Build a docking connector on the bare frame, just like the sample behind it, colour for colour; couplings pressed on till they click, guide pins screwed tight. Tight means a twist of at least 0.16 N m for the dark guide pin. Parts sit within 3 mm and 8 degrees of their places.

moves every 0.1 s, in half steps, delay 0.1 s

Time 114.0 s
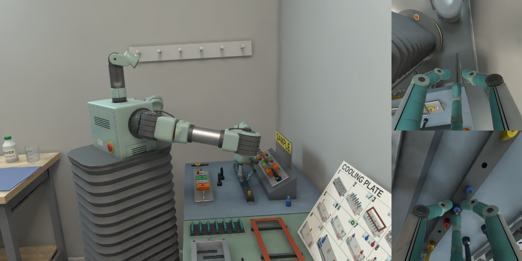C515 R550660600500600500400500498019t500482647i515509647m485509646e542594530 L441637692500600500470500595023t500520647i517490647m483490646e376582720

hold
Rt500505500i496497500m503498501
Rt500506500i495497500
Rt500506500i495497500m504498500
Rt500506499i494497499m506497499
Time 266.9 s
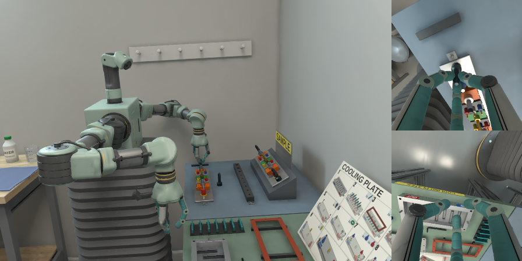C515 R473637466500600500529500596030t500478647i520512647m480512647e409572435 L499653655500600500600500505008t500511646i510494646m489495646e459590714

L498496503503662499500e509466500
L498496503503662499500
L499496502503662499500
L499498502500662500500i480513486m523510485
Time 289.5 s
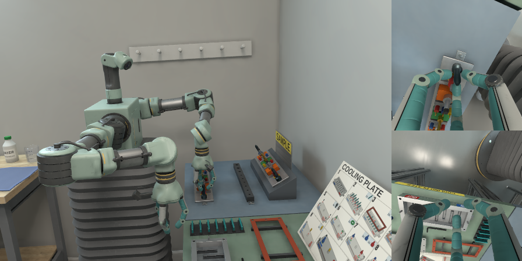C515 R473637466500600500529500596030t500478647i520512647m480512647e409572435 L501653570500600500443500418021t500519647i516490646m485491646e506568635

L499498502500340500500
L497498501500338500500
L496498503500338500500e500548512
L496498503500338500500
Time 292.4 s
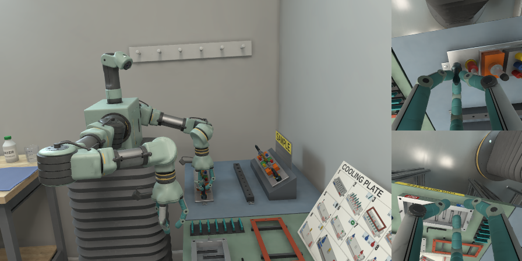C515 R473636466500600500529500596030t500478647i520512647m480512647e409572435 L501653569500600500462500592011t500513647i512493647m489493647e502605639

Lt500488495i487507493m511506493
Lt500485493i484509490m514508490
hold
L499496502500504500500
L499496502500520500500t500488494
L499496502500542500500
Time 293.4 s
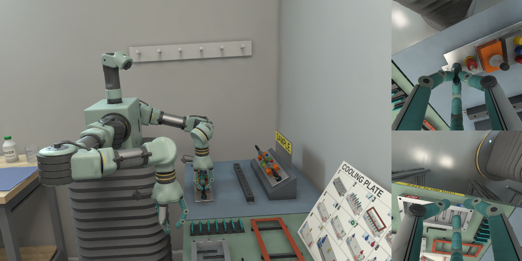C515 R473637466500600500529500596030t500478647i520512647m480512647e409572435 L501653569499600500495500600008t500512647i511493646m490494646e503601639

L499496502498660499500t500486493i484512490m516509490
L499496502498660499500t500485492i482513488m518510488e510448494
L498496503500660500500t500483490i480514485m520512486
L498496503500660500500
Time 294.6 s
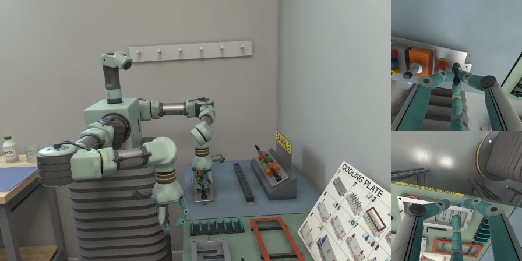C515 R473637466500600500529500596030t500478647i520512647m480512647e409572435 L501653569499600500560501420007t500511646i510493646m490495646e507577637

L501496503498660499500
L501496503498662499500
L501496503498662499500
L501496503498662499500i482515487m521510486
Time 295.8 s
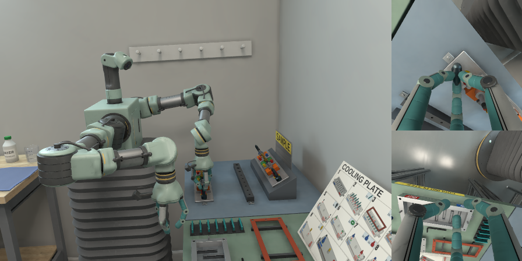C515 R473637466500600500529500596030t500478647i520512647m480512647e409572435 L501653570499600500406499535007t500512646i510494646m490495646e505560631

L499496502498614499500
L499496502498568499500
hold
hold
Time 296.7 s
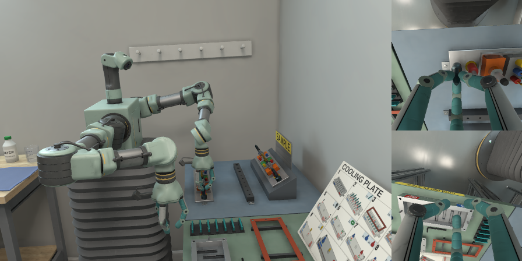C515 R473636466500600500529500596030t500478647i520512647m480512647e409572435 L501653570499600499452500588008t500512646i511494646m490494646e504558630

L497496501500458500500t500502500i502499500m498499500
L497496501500418500500t500503500i502498500m498498500
L496496503500382500500t500503500i503498500m497498500
L498496503500356500500
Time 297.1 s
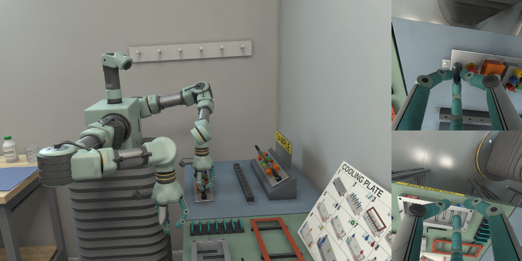C515 R473637466500600500529500596030t500478647i520512647m480512647e409572435 L501653569500600500432500573014t500516647i513492647m488493646e505558630

L498498503500344500500i502499500m498499500
L498498503500340500500t500501499m498499500
L498498503500338500500
L497498501500338500500t500501500
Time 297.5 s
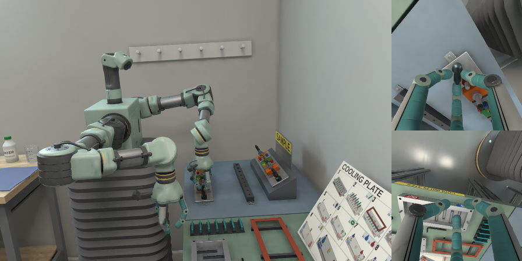C515 R473637466500600500529500596030t500478647i520512647m480512647e409572435 L501653570500600500400500501019t500518646i516491647m485492646e505561632

L496498503500338500500
L497498501500338500500m499499501
L498498503500338500500
L499498502500338500500m499500500
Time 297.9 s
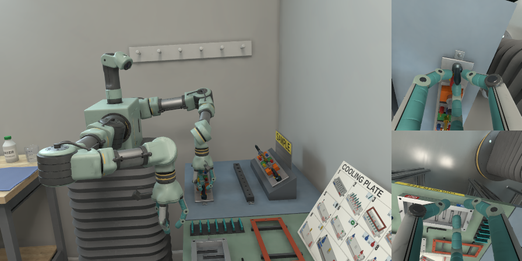C515 R473637466500600500529500596030t500478647i520512647m480512647e409572435 L501653569500600500434500425021t500519647i516491647m484491647e506566634

L498498503500338500500
L497498501500340500500
L496498503500340500500
Re503502499 L496498503500338500500e500550512
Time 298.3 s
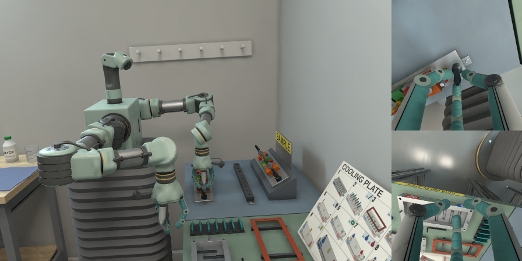C515 R473636466500600500529500596030t500478647i520512647m480512647e409572435 L501653569499600500513500401021t500519647i516491647m484491646e506571636

L498498503500338500500
L499498502500338500500
L499498502500338500500
L497498501500338500500
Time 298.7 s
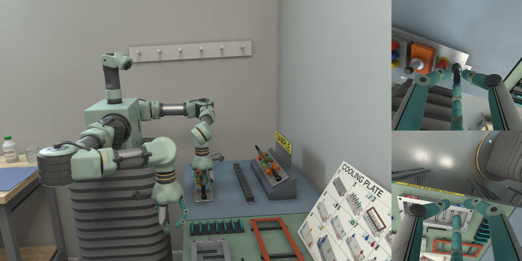C515 R473637466500600500529500596030t500478647i520512647m480512647e409572435 L501653570500600500584500445021t500519647i516491647m484491646e506579638

L497498501500338500500
L497496501502338501500
L498498503502340501500
L498498503502338501500
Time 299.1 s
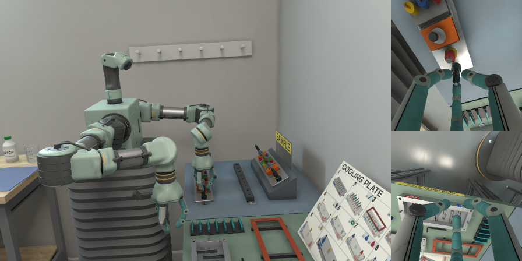C515 R473636466500600500529500596030t500478647i520512647m480512647e409572435 L501653569500600500596501528021t500519647i516491647m484491646e506586640

L498498503500338500500
L499498502500338500500e488562498
L497498501500340500500
L497498501500340500500
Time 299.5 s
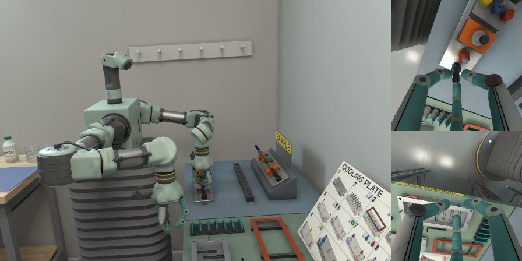C515 R473636466500600500529500596030t500478647i520512647m480512647e409572435 L501653570500600500542501591021t500519647i516491647m484491646e505594640

L497498501502346501500
L496498503500386500500
L496498503500432500500
hold
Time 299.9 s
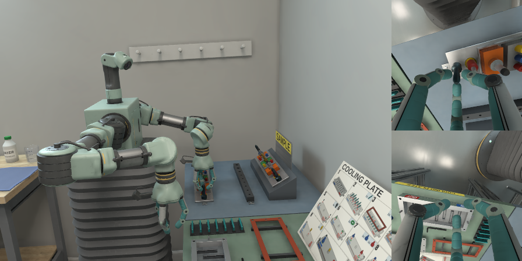C515 R473637466500600500529500596030t500478647i520512647m480512647e409572435 L501653569499600500468500595021t500519647i516491647m484491646e502603639

hold
hold
hold
L499498502t500495500i496502500m503501500
Li495503500m504502500
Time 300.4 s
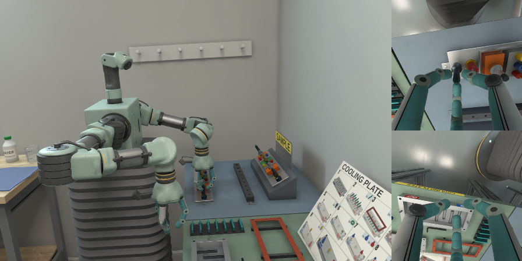C515 R473637466500600500529500596030t500478647i520512647m480512647e409572435 L501653569500600500461500592021t500518647i516491647m484491646e502604639

Lt500495500i495503500
Lt500495500i495503500m504502500
Lt500499499i499500499m504502500
Lt500500499m504502500
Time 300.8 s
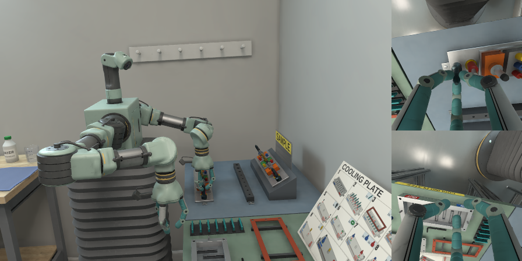C515 R473636466500600500529500596030t500478647i520512647m480512647e409572435 L501653569500600500462500592011t500513648i512493648m488493647e502604639

Lt500494498i493504497m504502498
Lt500488495i485509492m510506493
L497498501500504500500t500485493i481511489m514508490
L499496502500520500500m514508491
L499496502500544500500
L499496502500582500500i484511490
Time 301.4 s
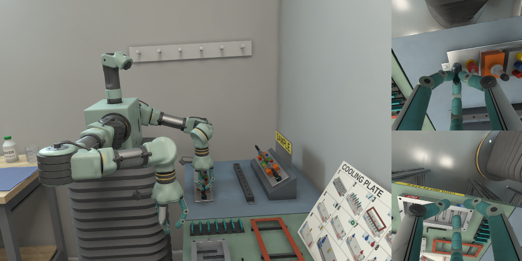C515 R473636466500600500529500596030t500478647i520512647m480512647e409572435 L501653569500600500464500593008t500512647i510493647m490494646e502604639

L499496502500618500500t500486493i483512489m515507491
L499496502498642499500i484512490m514507492
L499496502498656499500
L499496502498660499500i483513489m515507491
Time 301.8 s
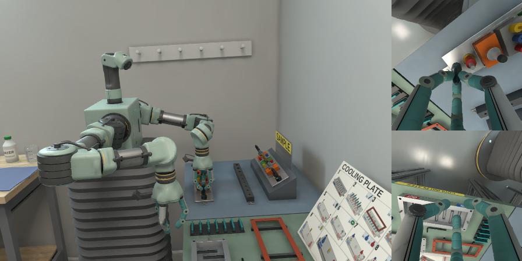C515 R473637466500600500529500596030t500478647i520512647m480512647e409572435 L501653569499600500514500599008t500512647i510493647m490495646e504599640

L498496503498662499500t500485492i481514487m517509489
L499496502498660499500t500483491i479516485m519510487
L498496503498660499500t500482490i478516484m520511486
L498496503501660498500
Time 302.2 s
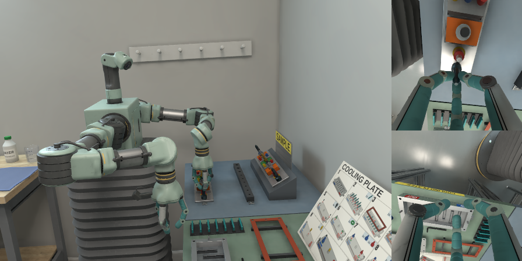C515 R473637466500600500529500596030t500478647i520512647m480512647e409572435 L501653569499600500584501554008t500511647i510493647m490494646e505590640

L498496503499662497500t500483490e505450491
L498496503501662498500
L498496503500662500500
L498496503500662500500
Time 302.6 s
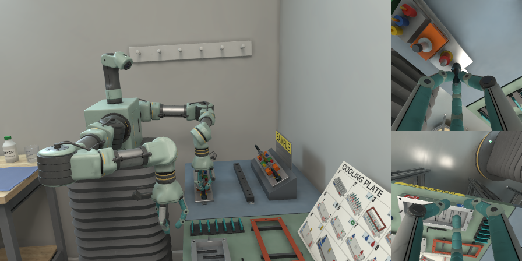C515 R473637466500600500529500596030t500478647i520512647m480512647e409572435 L501653569500600500596500472008t500511646i510493647m490494646e506582639

L499496502500662500500i480517484m521510486
L501496503498662499500
L501496503498662499500
L501496503498662499500
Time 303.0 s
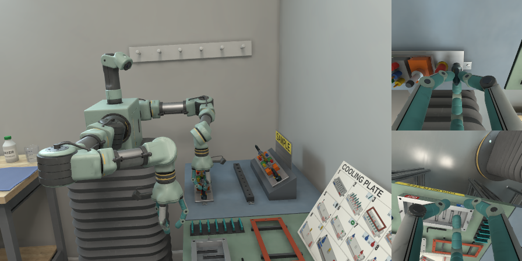C515 R473636466500600500529500596030t500478647i520512647m480512647e409572435 L501653569500600500542500409008t500511647i510493647m490494646e507574637

L501496503500660500500
L501496503500660500500
L501496503500662500500
L501496503498662499500
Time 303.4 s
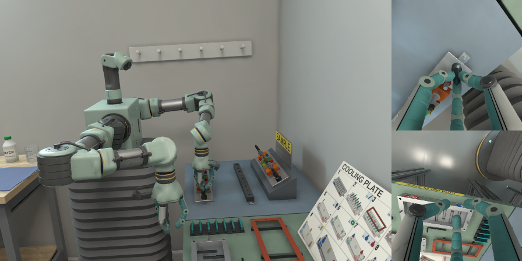C515 R473636466500600500529500596030t500478647i520512647m480512647e409572435 L501653569499600500459500409008t500512647i510493647m490495646e506568635

L501496503498662499500
L499496502498662499500
L499496502501662498500
L499496502501662498500
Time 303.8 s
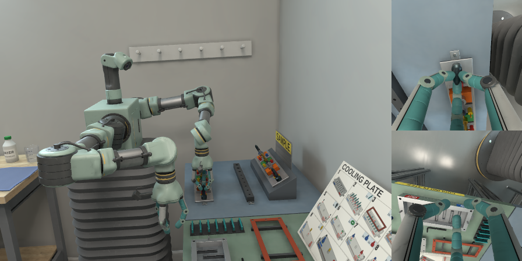C515 R473637466500600500529500596030t500478647i520512647m480512647e409572435 L501653570499600500404499471008t500512647i510494647m490495646e505563633

L499496502500662500500
L499498502500662500500i480517485m521508486
L499496502500654500500
L499496502498614499500
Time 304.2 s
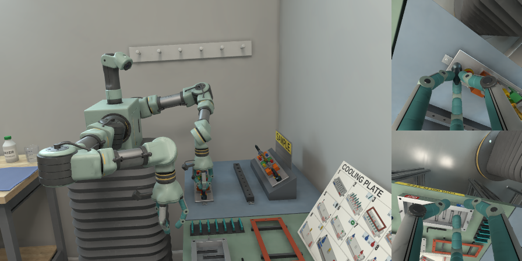C515 R473637466500600500529500596030t500478647i520512647m480512647e409572435 L501653570499600500416499554008t500512647i510494647m490495646e505558630

L499496502500568500500
Lt500484492i481514487m516509490
Li481513487
hold
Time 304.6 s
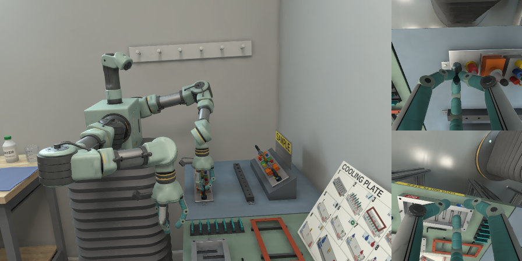C515 R473637466500600500529500596030t500478647i520512647m480512647e409572435 L501653570499600500452500588008t500512647i512495647m491494645e504557629

hold
Lt500488494i485510491m512507493
L497496501498496499500t500496498i495504497m504502498
L497496501498480499500t500501500i501500500m499500500
L497496501498456499500t500502500i502499500m498499500
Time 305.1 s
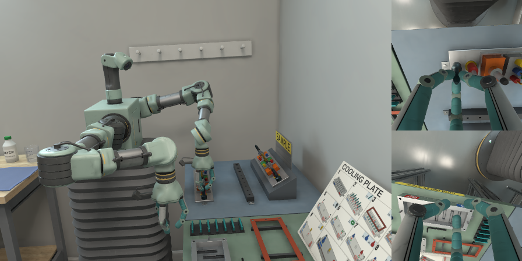C515 R473636466500600500529500596030t500478647i520512647m480512647e409572435 L501653569499600500452500588009t500513647i513495648m491494646e504557629

L496496503500418500500t500503500i502498500m497498500
L496496503500382500500t500503499i503498499m497498499
L496496503500356500500t500504499i503497499m496498500
L496498503500344500500t500502500
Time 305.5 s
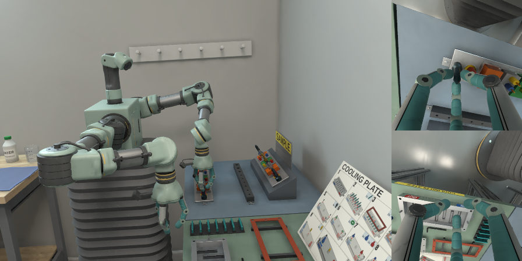C515 R473637466500600500529500596030t500478647i520512647m480512647e409572435 L501653569500600500420500560016t500517647i515493647m488492646e504558630

L499498502500340500500t500501500i501498500
L499498502500340500500i500499500m498500501e507536516
L499498502500338500500
L498498503500338500500
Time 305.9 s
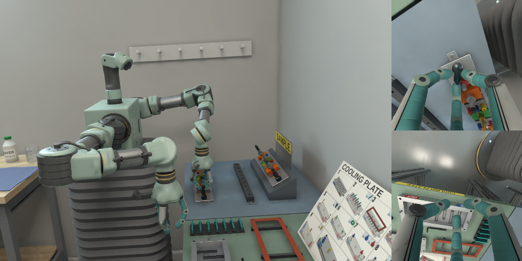C515 R473636466500600500529500596030t500478647i520512647m480512647e409572435 L501653569500600500402500480021t500519647i517491647m485491646e505561632

L496498503500338500500
L496498503500338500500
L497498501500338500500
L498498503500338500500
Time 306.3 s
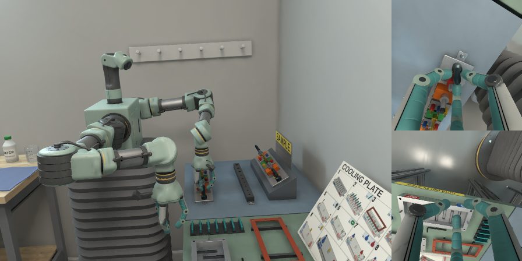C515 R473637466500600500529500596030t500478647i520512647m480512647e409572435 L501653569500600500451500413021t500519647i517491647m484491647e506567634

L499498502500338500500
L498498503500338500500
L497498501500340500500
L497498501500340500500
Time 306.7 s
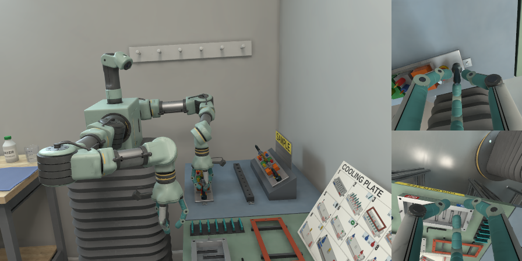C515 R473637466500600500529500596030t500478647i520512647m480512647e409572435 L501653569500600500535500406021t500519647i517491647m484491647e506573637

L499498502500340500500
L498498503500338500500
L498498503500338500500
L496498503500338500500
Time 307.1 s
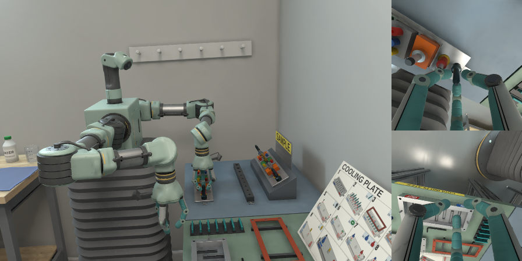C515 R473637466500600500529500596030t500478647i520512647m480512647e409572435 L501653570500600500593500464021t500519647i517491647m484491647e506580638

L497498501500338500500
L497498501500338500500
L499496502500338500500
L498498503502338501500
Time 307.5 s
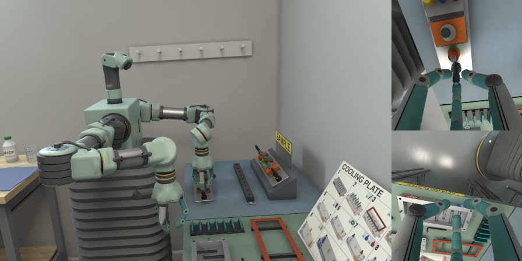C515 R473636466500600500529500596030t500478647i520512647m480512647e409572435 L501653569500600500588500547021t500519647i517491647m484491647e506587640

L498498503500338500500e489562496
L496498503500338500500
L497498501500338500500
L497498501500346500500
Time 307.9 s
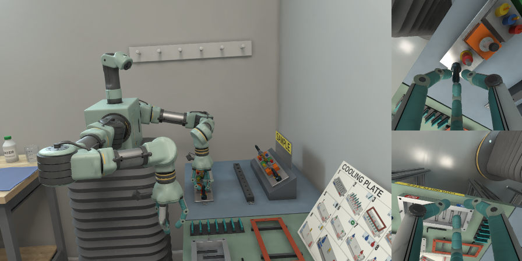C515 R473637466500600500529500596030t500478647i520512647m480512647e409572435 L501653570500600500521500598021t500519647i517491647m484491647e504596640

L497498501500386500500
L499498502500434500500
hold
hold
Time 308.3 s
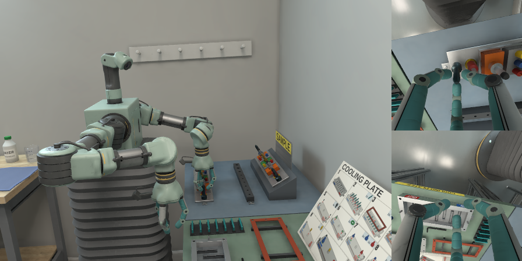C515 R473637466500600500529500596030t500478647i520512647m480512647e409572435 L501653569500600500463500593021t500519647i517491647m484491647e503603639

hold
hold
Lt500496500i496502500m504502500
Lt500495500i495502500m505502500
Lt500495500i495502500m505503500
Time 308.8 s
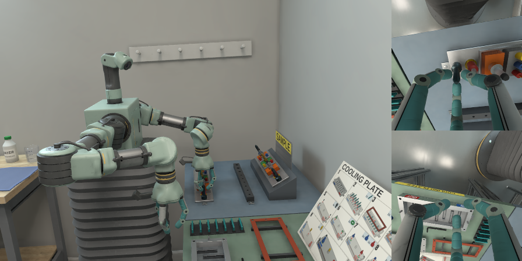C515 R473637466500600500529500596030t500478647i520512647m480512647e409572435 L501653569500600500462500592017t500516647i515492647m486492647e502604639

Lt500495500i495503500m505503500
Lt500499500i499501500m505503500
Lt500498499i498501499m502501499
Lt500492496i490506494m509505494
Lt500487493i483510490m515509490
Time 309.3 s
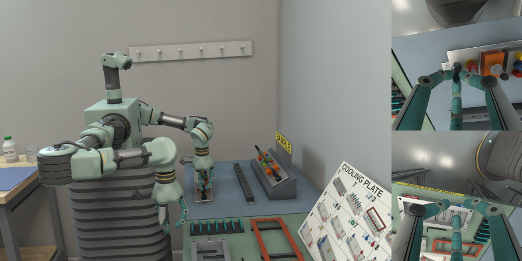C515 R473636466500600500529500596030t500478647i520512647m480512647e409572435 L501653569500600500462500593011t500514647i513493648m490494648e502603639

L496498503500502500500t500487493i483510490m515509490
L496496503500518500500
L497496501500542500500
L497496501500582500500
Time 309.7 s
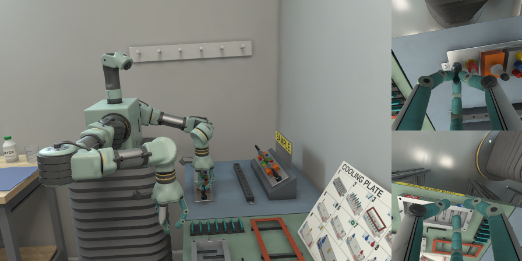C515 R473637466500600500529500596030t500478647i520512647m480512647e409572435 L501653569500600500463500593008t500512646i511493647m490495646e502603639

L499496502498618499500i485511491
L498496503498644499500
L498496503498656499500i486512491m516506491
L498496503500660500500t500487494i485513490m517507490
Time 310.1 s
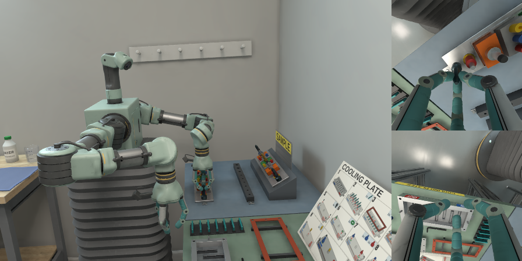C515 R473637466500600500529500596030t500478647i520512647m480512647e409572435 L501653569500600500514500599008t500512646i510492647m490496646e504598640

L498496503500662500500t500486493i483514488m519508488
L498496503500662500500t500484491i481515486m521509486
L498496503498662499500t500483491i480516485m522510485
L498496503498660499500m522509485
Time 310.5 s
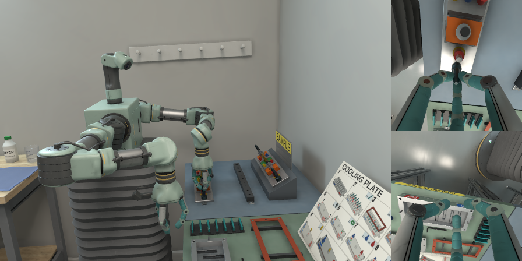C515 R473637466500600500529500596030t500478647i520512647m480512647e409572435 L501653569500600500584500554008t500512646i510492647m490495646e506589639

L498496503498660499500t500484491
L500496504500662500500
L500496504501662498500
L500496504501662498500i481517485m523509485
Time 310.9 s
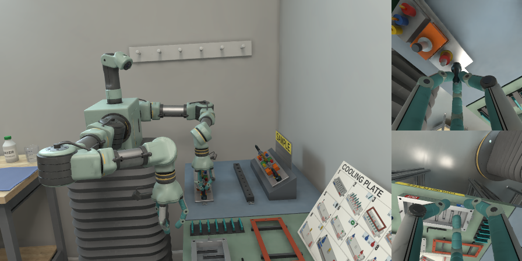C515 R473637466500600500529500596030t500478647i520512647m480512647e409572435 L501653569499600500596500473007t500512646i510492647m490495646e506581639

L500496504498662499500
L501496503498662499500
L501496503498662499500
L501496503498660499500
